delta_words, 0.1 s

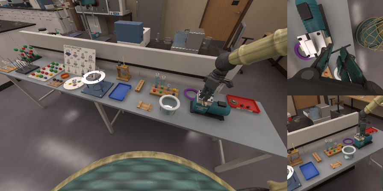R 387 470 451, 0 100 0, -78 0 -62, 24. Base. Head 0 46. Camera 691, 0 72 70, 100 0 0

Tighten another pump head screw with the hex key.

R right 0 ccw 27
